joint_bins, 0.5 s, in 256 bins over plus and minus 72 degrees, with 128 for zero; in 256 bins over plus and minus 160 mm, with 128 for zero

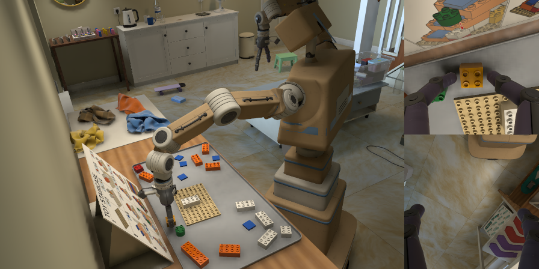R joints 154 22 -115 100 -84 53 69, 348 -213 272, 0 0 -100, 0 100 0, 126, tips 0 -74 146, 0 74 147. L joints -29 117 -23 60 -43 47 -139, 244 737 28, 0 0 -100, 74 -67 0, 41, tips 0 29 146, 0 -28 146. Torso joints 353. Base. Camera -360 1306 814, 53 -69 -50, -82 -57 -8

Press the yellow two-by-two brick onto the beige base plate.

128 128 128 128 128 128 128 255 128 128 128 128 128 128 127 128 128 128 128 128 128 47 128 119 128 128 137 129 128 128 128 128
